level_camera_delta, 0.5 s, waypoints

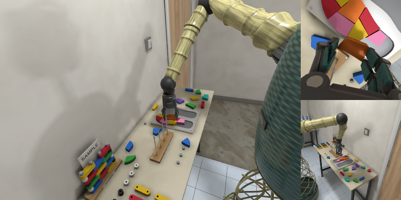R 54 619 768, 1 100 1, 100 -1 -4, 62. Base. Camera 730, -7 53 84, 99 12 0

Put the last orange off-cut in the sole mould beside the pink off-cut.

R554536495500516499498 B500500500
